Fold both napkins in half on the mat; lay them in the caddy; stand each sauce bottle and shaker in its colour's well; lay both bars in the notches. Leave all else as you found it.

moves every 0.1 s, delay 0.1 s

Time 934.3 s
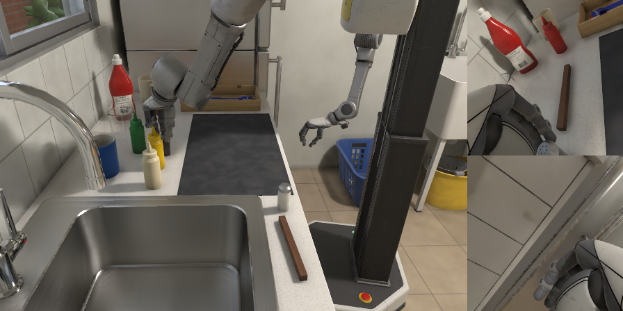C528 R586681624474597505405474516015t516535635i525566635m507566635r489566631e647566655 L452604479500600500560500420021t515469634i525432635m507432635r489456566e517494421

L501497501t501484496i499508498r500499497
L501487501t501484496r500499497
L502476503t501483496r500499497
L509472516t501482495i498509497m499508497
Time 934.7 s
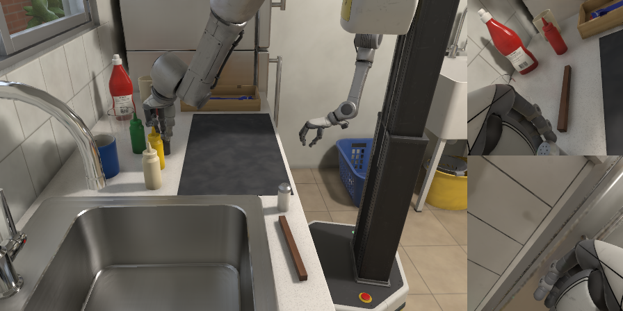C528 R586681624474597505405474516015t516535635i525566635m507566635r489566631e647566655 L452602479500600500560500420021t515469634i526433635m507432635r489455562e517492421

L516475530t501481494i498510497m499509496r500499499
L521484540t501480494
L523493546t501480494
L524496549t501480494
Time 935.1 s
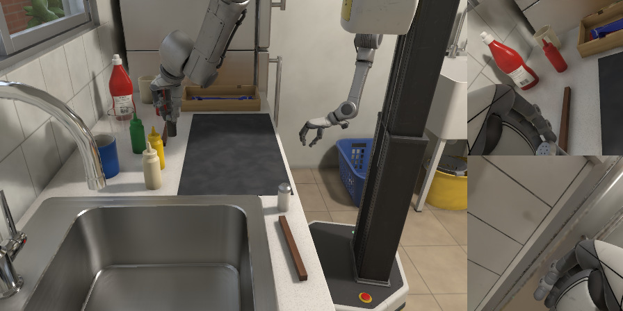C528 R586681624474597505405474516015t516535635i525566635m507566635r489566631e647566655 L457593490500600500560500420020t515469634i525433635m506432635r489454560e516485422

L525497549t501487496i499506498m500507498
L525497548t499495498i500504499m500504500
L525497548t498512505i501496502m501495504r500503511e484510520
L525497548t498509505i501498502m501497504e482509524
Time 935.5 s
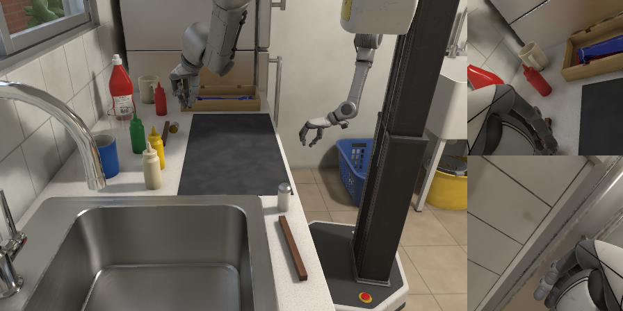C528 R586681624474597505405474516015t516535635i525566635m507566635r489566631e647566655 L467591511500600500560500420000t519452630i524441633m506443631r489454560e511489427

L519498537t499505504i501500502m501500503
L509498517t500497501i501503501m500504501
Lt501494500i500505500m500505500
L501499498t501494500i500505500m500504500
